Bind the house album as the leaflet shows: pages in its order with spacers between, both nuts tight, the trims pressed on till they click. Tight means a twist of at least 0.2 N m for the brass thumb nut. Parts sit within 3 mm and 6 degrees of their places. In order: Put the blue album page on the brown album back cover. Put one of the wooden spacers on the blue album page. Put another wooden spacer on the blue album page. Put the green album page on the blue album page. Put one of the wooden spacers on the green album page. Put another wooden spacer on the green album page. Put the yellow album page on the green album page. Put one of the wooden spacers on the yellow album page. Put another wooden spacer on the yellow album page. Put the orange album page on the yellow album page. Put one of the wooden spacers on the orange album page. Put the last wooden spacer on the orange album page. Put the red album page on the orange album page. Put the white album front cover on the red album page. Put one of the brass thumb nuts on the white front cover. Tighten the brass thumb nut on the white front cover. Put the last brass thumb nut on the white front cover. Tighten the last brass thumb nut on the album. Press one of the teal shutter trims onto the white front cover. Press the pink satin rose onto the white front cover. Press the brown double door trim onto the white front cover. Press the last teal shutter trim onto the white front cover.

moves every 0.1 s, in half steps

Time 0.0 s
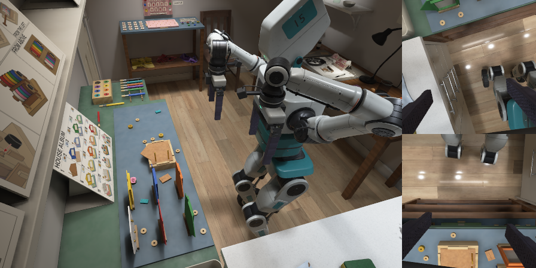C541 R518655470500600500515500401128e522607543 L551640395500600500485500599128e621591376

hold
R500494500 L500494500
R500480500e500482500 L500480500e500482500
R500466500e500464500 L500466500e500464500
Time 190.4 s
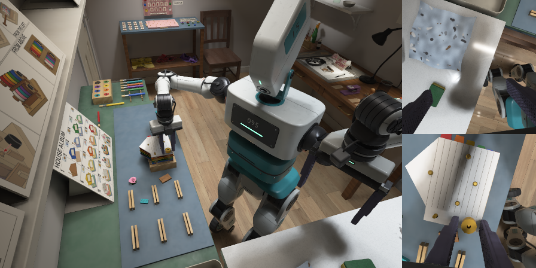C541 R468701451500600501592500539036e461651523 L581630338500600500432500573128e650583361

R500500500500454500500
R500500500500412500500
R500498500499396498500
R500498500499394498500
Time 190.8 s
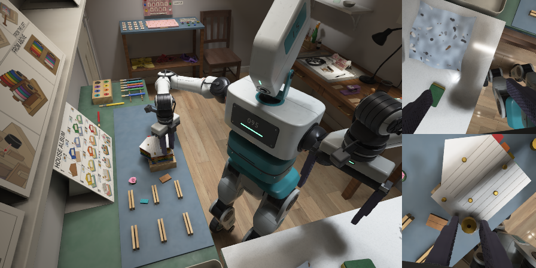C541 R468701451500600501550499586036e461651523 L581630338500600500432500573128e650583361

R500500500500392500500e501490506
R500500500500392500500
R500500500500394500500
R500500500500394500500
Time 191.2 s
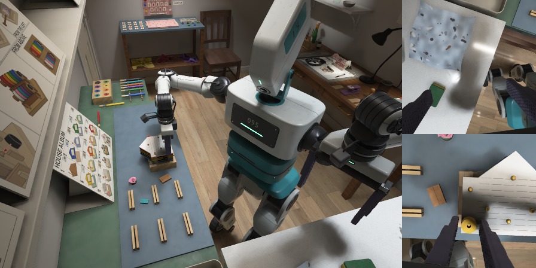C541 R468701451500600501481499598036e461649524 L581630338500600500432500573128e650583361

R500500500499392498500
R500500500499392498500
R500500500500392500500
R500500500500392500500
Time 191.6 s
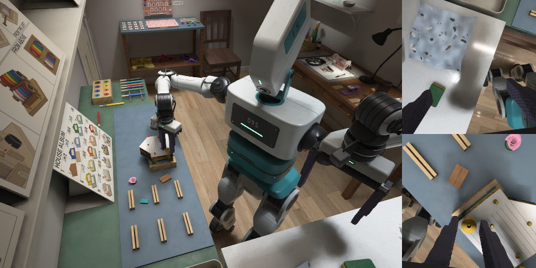C541 R468701451500600501410499543036e461650524 L581630338500600500432500573128e650583361

R500500500500394500500
R500500500500394500500
R500500500500392500500
R502500499500392500500
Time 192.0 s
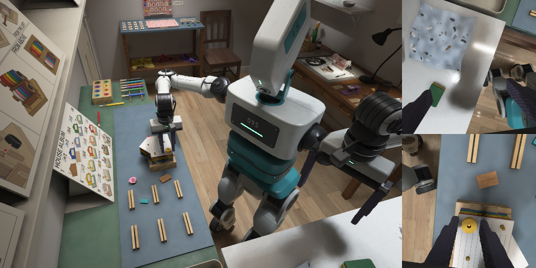C541 R468701451499600500407500463036e461650524 L581630338500600500432500573128e650583361

R500500500502394499500
R500500500502394499500
R500500500499392498500
R500500500499392498500
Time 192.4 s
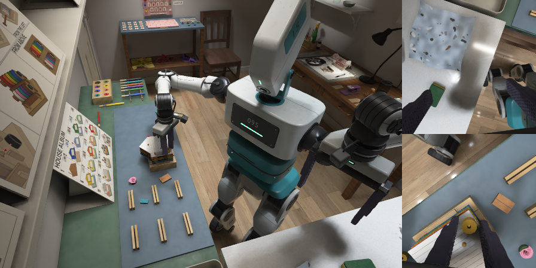C541 R468701451500600500464500407036e461650524 L581630338500600500432500573128e650583361

R500500500500394500500
R500500500500394500500
R500500500502392499500
R500500500502392499500e497498499
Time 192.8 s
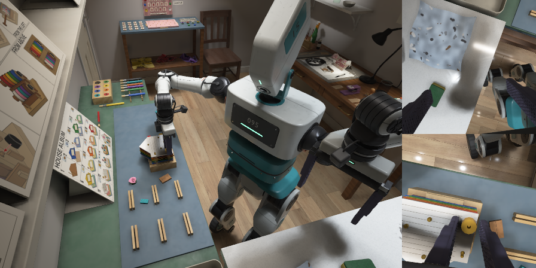C541 R468701451500600501544500410036e461650524 L581630338500600500432500573128e650583361

R500500500500392500500
R500500500500394500500
R500500500500394500500
R500500500500400500500
